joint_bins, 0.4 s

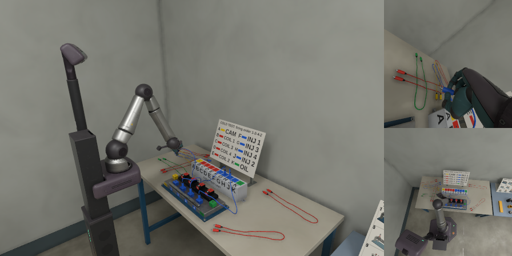R joints -13 39 -18 121 -63 -56 13, 517 119 196, 37 17 -91, 46 82 34, 1, tips 18 36 106, 18 60 107, 7 45 63, -10 43 56, -22 42 51. Torso joints 804. Base. Camera -308 -1178 903, 56 76 -32, 79 -61 -4

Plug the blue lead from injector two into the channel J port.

128 128 128 128 128 128 128 0 128 128 128 128 128 128 128 128 128 128 128 128 128 128 128 128 155 35 128
